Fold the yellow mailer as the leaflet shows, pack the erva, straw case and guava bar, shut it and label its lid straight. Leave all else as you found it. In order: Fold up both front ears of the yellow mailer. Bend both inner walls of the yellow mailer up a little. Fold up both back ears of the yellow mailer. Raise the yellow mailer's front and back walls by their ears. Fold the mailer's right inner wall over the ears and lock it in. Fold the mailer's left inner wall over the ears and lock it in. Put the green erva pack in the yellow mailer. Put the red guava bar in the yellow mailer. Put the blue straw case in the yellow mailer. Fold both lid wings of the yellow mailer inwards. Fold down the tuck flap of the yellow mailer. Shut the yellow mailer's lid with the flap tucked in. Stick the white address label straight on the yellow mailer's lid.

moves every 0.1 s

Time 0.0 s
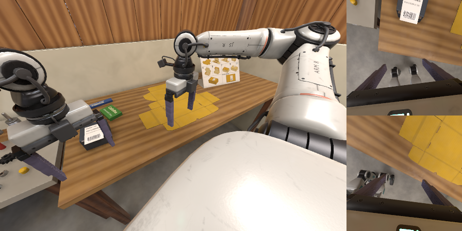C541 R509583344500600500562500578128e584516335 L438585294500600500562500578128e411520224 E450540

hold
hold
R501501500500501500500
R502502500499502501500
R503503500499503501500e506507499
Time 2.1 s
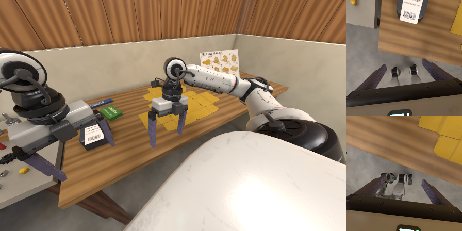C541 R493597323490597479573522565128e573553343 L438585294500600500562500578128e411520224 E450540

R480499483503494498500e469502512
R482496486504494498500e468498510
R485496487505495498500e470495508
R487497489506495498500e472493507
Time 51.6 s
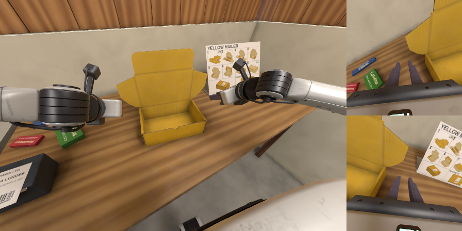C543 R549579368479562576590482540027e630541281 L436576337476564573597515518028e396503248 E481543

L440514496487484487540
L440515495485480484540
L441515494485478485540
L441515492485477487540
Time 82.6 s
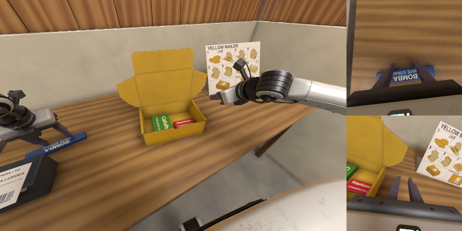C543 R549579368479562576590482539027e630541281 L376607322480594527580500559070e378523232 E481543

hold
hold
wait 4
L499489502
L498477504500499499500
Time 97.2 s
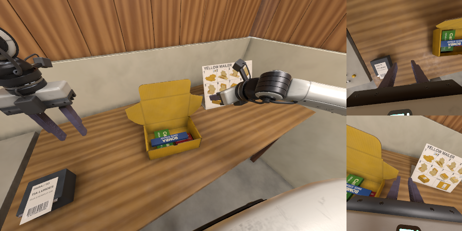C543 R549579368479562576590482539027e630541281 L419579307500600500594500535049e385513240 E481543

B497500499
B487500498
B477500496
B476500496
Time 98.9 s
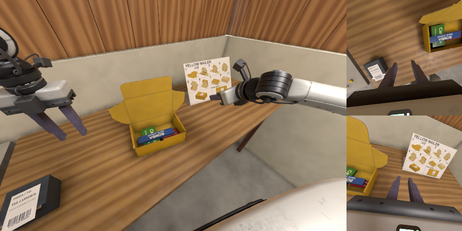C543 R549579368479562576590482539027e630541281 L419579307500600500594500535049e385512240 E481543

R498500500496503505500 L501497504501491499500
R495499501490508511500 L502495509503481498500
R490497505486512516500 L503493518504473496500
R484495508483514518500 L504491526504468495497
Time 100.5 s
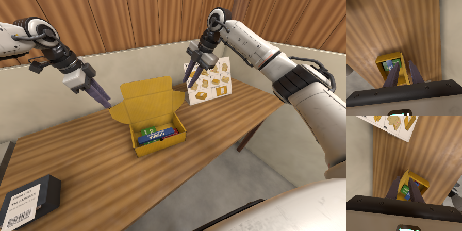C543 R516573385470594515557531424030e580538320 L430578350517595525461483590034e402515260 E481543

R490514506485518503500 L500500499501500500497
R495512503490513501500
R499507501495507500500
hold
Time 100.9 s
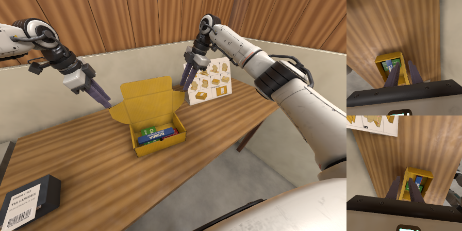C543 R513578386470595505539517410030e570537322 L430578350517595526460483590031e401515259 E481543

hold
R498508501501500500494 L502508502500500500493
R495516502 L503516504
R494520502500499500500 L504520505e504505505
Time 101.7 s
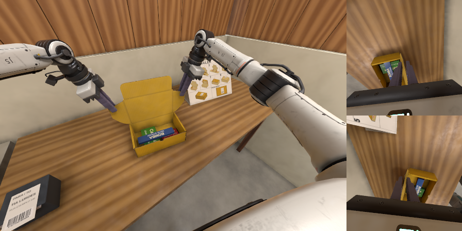C543 R510588387470595505540517410014e569542322 L431588352517595526460483590014e403519262 E481543

L501503500
hold
hold
hold
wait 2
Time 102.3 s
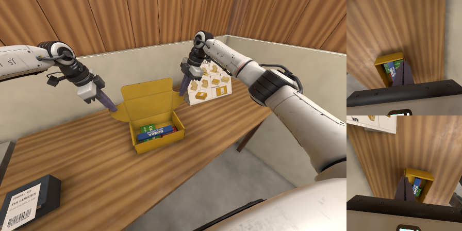C543 R510589387470595504540516410002e568542322 L432589352517595525461483590002e403520263 E481543

R499501501501502501500 L501502501501498500500
R500501498499509502500 L502502499500491499500
R500501494498517502500 L504502496500483497500
R500501491497524503500 L507501493499476496500
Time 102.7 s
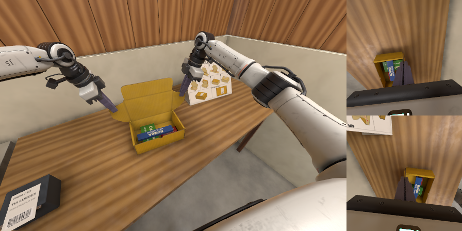C543 R510590385470595507527515405002e573544321 L432590351516595527449485584002e401518261 E481543

R500501488496529503500 L509501491499471495500
R499501486496531503500 L511501490500469495500
R498500485497531504500 L512501490501469496500
R497501484498531504500 L513501490501469496500
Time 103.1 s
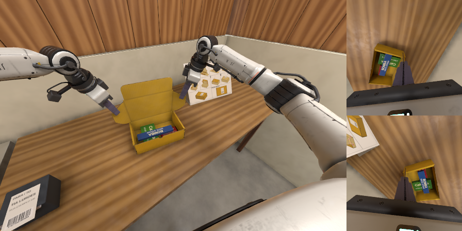C543 R510590380470594516482511402002e583548319 L436590347509594533416489553002e401511257 E481543

R496501483499531504500 L515501491502469496500e515476499
R496502483499530504500 L516502491503469497500
R495502483500530505500 L516503491503469497500e519483504
R494504483500530505500 L516504491504469496500e517491506
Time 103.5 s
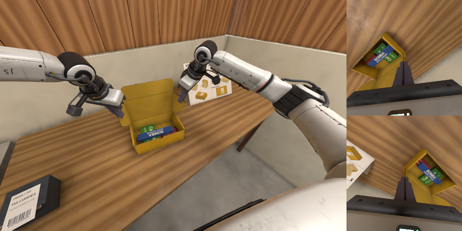C543 R509591373474592530439508421002e588551316 L442591344496592539401492508002e407502258 E481543

R494505483501530506500 L516505491505470496500e520492508
R495508481502529507500 L517508491506471496500e519497510
R497511481503527509500 L517511489508473497500e519500511
R501518480507519510500 L515518484511481499500e514505510
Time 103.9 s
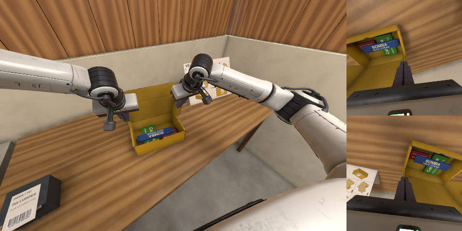C543 R506594365479586546411502455002e591555315 L449594340481586546407499464002e416500262 E481543

R505525479511511509500 L512525481514489502500e512509511
R508531480512504508500 L510531480514496503500
R508534483511501506500 L507534481513499504500e512524518
R507534487509500505500 L505533485510500504500e508535520
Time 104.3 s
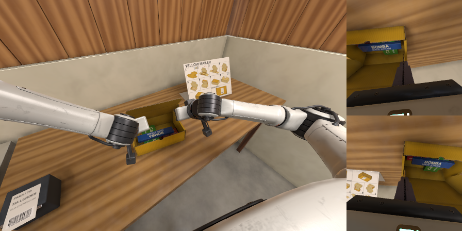C543 R508603358472570565407497463002e602563307 L454603334471570565410503456002e422505268 E481543

R505530491507500504500 L504529490508500503500
R503520495503500501500 L502519494503501501500
L501510497
hold
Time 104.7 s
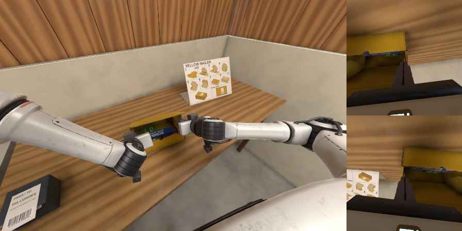C543 R510610355469562572407496463002e606568302 L455610331469562572410504457002e425514273 E481543

hold
L500505499497500499514
L500504499
R501506500497499499500 L500503499
L501501498
L503493492
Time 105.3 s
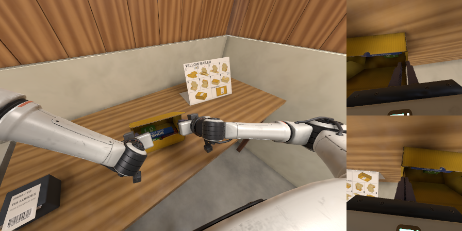C543 R510610354468562572407496462002e606567301 L456610330469563571410504457016e425514272 E481543

L504485485
L496483480499500499500
L484484480500500497500e479483484
L467487482503501491500e453486471
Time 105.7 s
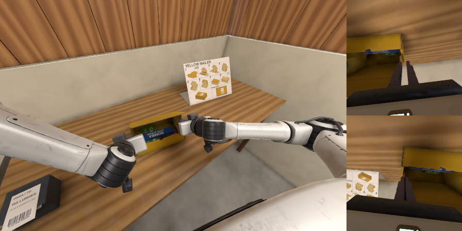C543 R509610355468562572407496462002e606567302 L452602321472564571410508458016e420507268 E481543

L455491485505502485500e431493455
L454491489506502480500e426496440
L459488493506502478500e430504426
L465488496505502478500e436518418
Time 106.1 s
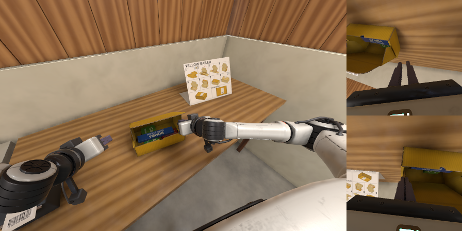C543 R510610355468562572407496462002e606567301 L435598317491563577414535462016e390506242 E481543

L473489499503503477500e447533418
L478490502503504475530e462539424
L487493504502504472500e476540439
R501505500497500499500 L497496504501505470500e487536459
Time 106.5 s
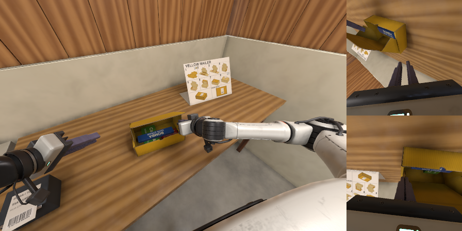C543 R510610355468562572407496463002e606567302 L425594317522556580436570469016e373522209 E481543

L507498504500506468500
L516501503498507468500
L525503502495508468500
L531503501494509469500
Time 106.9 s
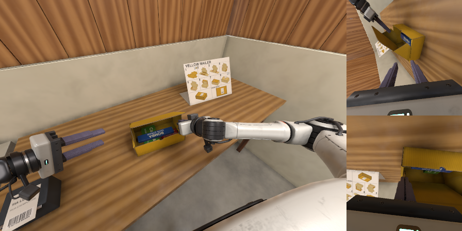C543 R510610355468562572407496463002e606568302 L433595318554540574473592471046e371529207 E481543

L533499501492510470500e503508530
L534494501490511470500
L533488503489513471500
L531483504489514473500
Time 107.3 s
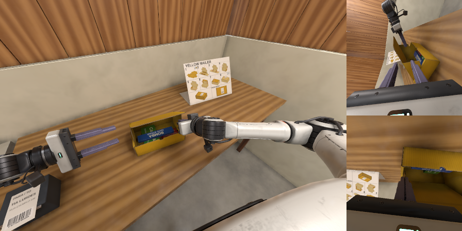C543 R510610354468562572407496463002e606567302 L447591319580519558509591459046e374531223 E481543

L525482503487515475500
L520483502487515476500
L520488504491511483500
L524495508495505492500
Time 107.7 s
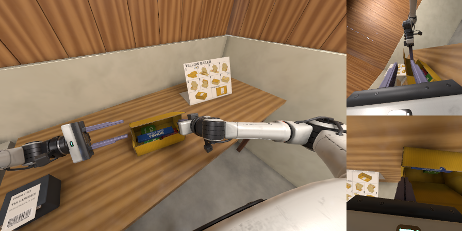C543 R510610354468562572407496463002e606567302 L457585321592500540525578442046e380534239 E481543

L525498510
L522500509500500500460
L514501506500500500460
L505501502500500500460
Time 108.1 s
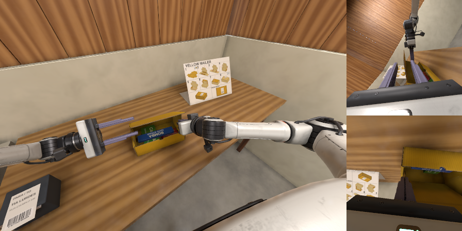C543 R510610354468562572407496463002e606567302 L465585325592500539525577441038e383535245 E481543

hold
L499500500500500501473
hold
hold
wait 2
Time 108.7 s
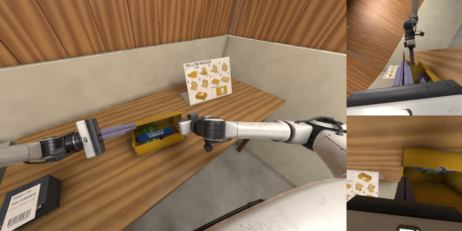C543 R510610354468562572407496463002e606567302 L465585324592500539525577441002e383535245 E481543

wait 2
R501505500497500499514
hold
R501504500e501495502
R501499500
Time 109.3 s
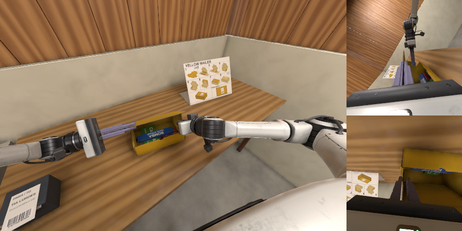C543 R510610354469564570407496463016e606567302 L465585324592500539525577442002e383535245 E481543

R505491493 L500501500
R509485486 L500501500500500500500
R518482489
R526482497 L500502500501500501500
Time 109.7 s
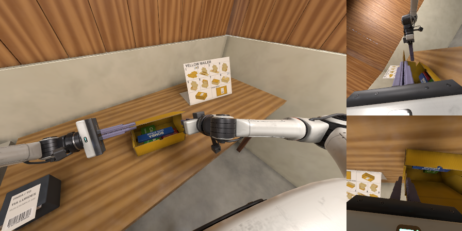C543 R516604350469564570407496463016e610563300 L465585325592500539525577442002e383535245 E481543

R530474510 L501504498507500503500
R528466521 L502508496515500506500
R512464533 L502512495524500510500
R492469542500500500540 L502515495530500513500
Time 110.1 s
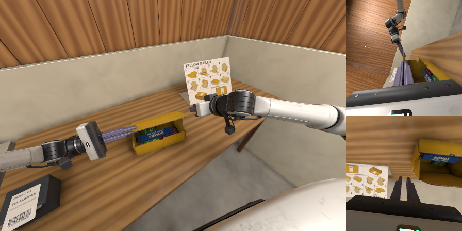C543 R524590361469564570407496463016e618553296 L465589323592500539515593465002e382539244 E481543

R470481541500500500540e466505533 L501516497533500514500
R454493535500500500540e454510538 L501517498535499514500
R444505524496498500540e448511536 L500517500535499514500
R440514514491495501540 L499516502535499514500
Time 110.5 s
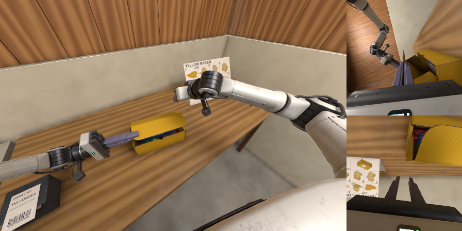C543 R503588374467568566408493461043e600556310 L466596322592500539494599515002e382547242 E481543

R439520507488494501538 L498516504535499514500
R439525503486493501500 L498515506535499514500
R441530501485492502500 L497514507534499514500
R445535502485492502500 L497513508532499513500
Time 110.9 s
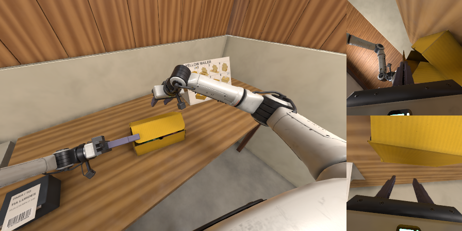C543 R477599375460580545413482454070e576559318 L465602324592500539474575561002e383554242 E481543

R454540503484492502500 L497510507525499510500e505508504
R466543503484492502500 L498506505515500506500
R483542501490495501500 L500500501501500500500
R495537498 L501494497486499494512
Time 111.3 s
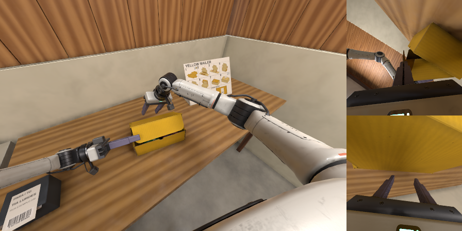C543 R465616376455586526418472450070e559563319 L465604325592500539470565570002e385556244 E481543

R501532497 L502488494474499490500
R502526498 L502484494468500487532
R501515499 L502482495465500485500
R501509498 L499481497466500486500
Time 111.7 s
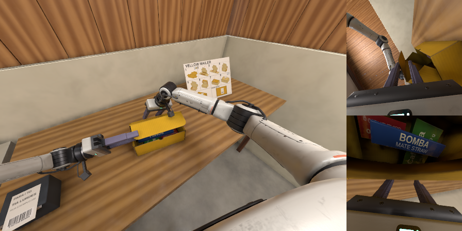C543 R465624376455585527418473450070e558567317 L465598323592500540484592536031e382549243 E481543

L492485496475501490500
L483490493485500494500
L474495489495499499500
L470497487503497505500
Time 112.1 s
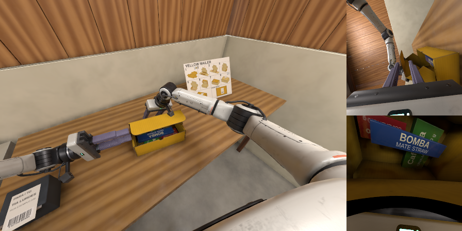C543 R465624376455585526418473450070e558567317 L456593319591502541493599512034e379543239 E481543

L478493486510494515500
L490487487516491524500
L504481490518491528500
L514479494517493530466
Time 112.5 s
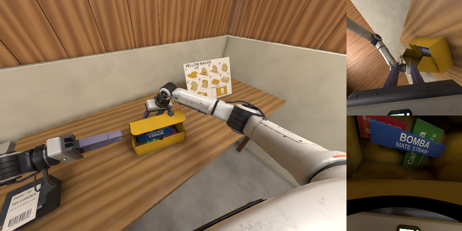C543 R465624376455586526418473450070e558567317 L453588315582519554461588527034e373533221 E481543

L522480500516495531500
L526482505515496531500
L529486509513497532500e510474520
L531492512512498533500
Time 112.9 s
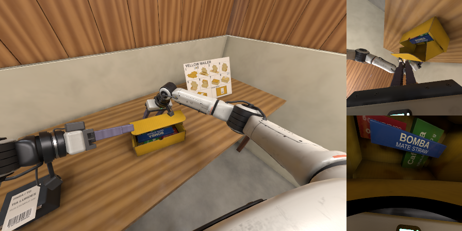C543 R465624376455586526418472450070e558567317 L466579317560545566421546540000e375522222 E481543

L534498513509500534500e525481551
L535500515508500534500e538474561
L534506515506502534500e557462562
L531509517505503533500e570457554
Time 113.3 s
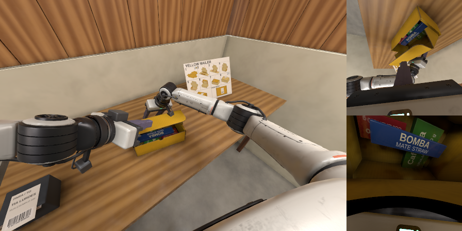C543 R465624375455586526418473450070e558567317 L481580324534563570411497545000e392509247 E481543

L521511516503503527500e563467538
L511511512501502519500e546480522
L504506507501501510500
L501502502
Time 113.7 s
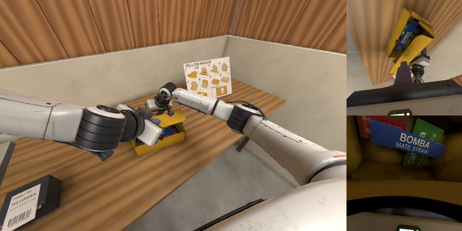C543 R465624375455586526418473450070e558567317 L486584328519568571416475547000e412499259 E481543

hold
hold
R502502503500502500500 L499510502500502500500
R503502506500503500500 L498519504500503500500
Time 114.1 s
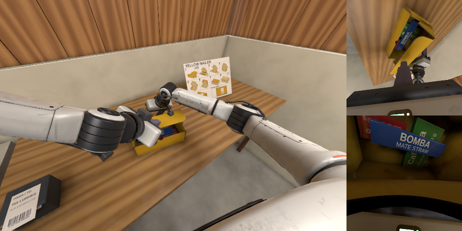C543 R465625376456586527417473451070e558567317 L485587329520568571417474549000e412500259 E481543

R502502505501502501500 L498523506
R500500502502501501500 L498522506e500516509
R501499501502500501500 L497521508501499501500
R500499500502500501500 L496519511503498501500
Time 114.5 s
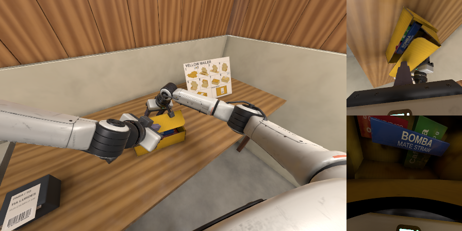C543 R466625377456585529417473452070e559568317 L485594331521567571417474549000e411508263 E481543

R500500501 L494518514505496502500
R500501501502500501500 L493516517507495503500
R500500502505500502500 L494517515508494503500e511522514
R500500501507501503500 L496518512508494503500
